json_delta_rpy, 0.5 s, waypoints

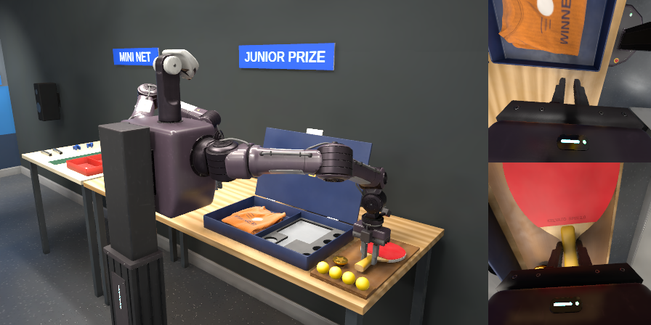R 483 -486 829, -1 0 -100, 0 -100 0, 25. L 399 168 957, 0 -7 -100, -100 -1 0, 16. Base. Camera -671 -1018 1500, 69 67 -27, 69 -72 -1

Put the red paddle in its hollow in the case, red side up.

{"right": {"position": {"x": -3.1, "y": 0.8, "z": 33.5}, "rotation": {"roll": -0.2, "pitch": -0.6, "yaw": 0.0}, "grip": 0.00}, "left": {"position": {"x": 0.0, "y": 0.0, "z": 0.1}, "rotation": {"roll": -0.1, "pitch": 0.0, "yaw": 0.0}}, "base": {"forward": 0.0, "left": -0.1, "turn_left": 0.0}}
